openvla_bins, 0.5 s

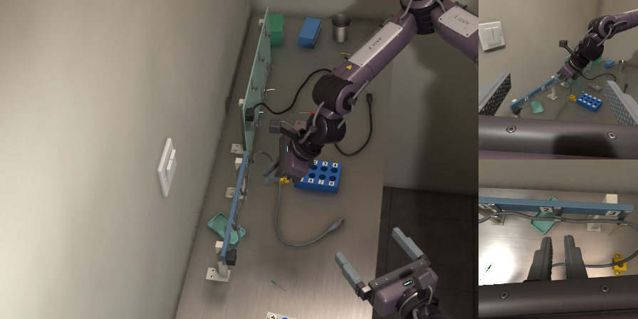R 66 40 1752, -56 51 65, 3 -77 63, 14. L 231 156 1354, -45 -62 64, 89 -33 31, 110. Camera 2381, -7 -63 -77

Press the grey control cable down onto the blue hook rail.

96 171 106 130 149 139 0 128 129 127 128 128 128 255
